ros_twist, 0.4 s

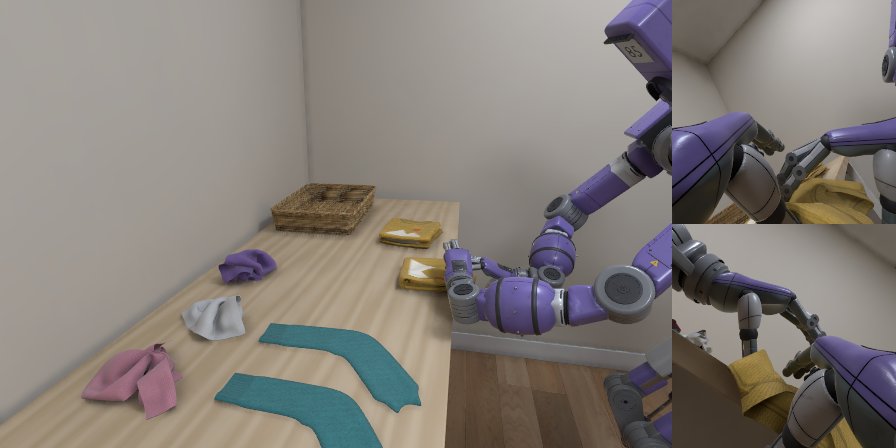R 562 11 797, 84 8 -53, 53 5 85, 96, tips 15 -12 123, 21 99 126, 4 107 125, -12 107 121. L 576 27 853, 15 -83 -53, -9 52 -85, 96, tips 15 12 123, 21 -101 126, 4 -106 125, -13 -107 122. Base. Camera 569 1154 1333, 27 -91 -30, -96 -28 -3

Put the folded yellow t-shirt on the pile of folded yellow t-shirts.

right_twist: {linear: {x: -0.005, y: -0.082, z: 0.006}, angular: {x: 0.02, y: -0.40, z: -0.06}}
right_gripper: {position: 0.096}
right_thumb: {thumb_x: 0.000, thumb_y: 0.000, thumb_z: 0.000}
right_index: {index_x: 0.000, index_y: 0.004, index_z: -0.001}
right_middle: {middle_x: 0.000, middle_y: 0.000, middle_z: 0.000}
right_ring: {ring_x: 0.000, ring_y: 0.000, ring_z: 0.000}
left_twist: {linear: {x: 0.000, y: 0.000, z: 0.000}, angular: {x: 0.00, y: 0.00, z: 0.00}}
left_gripper: {position: 0.096}
left_thumb: {thumb_x: 0.000, thumb_y: 0.000, thumb_z: 0.000}
left_index: {index_x: 0.000, index_y: 0.000, index_z: 0.000}
left_middle: {middle_x: 0.000, middle_y: 0.000, middle_z: 0.000}
left_ring: {ring_x: 0.000, ring_y: 0.000, ring_z: 0.000}
cmd_vel: {linear: {x: 0.000, y: 0.000}, angular: {z: 0.000}}
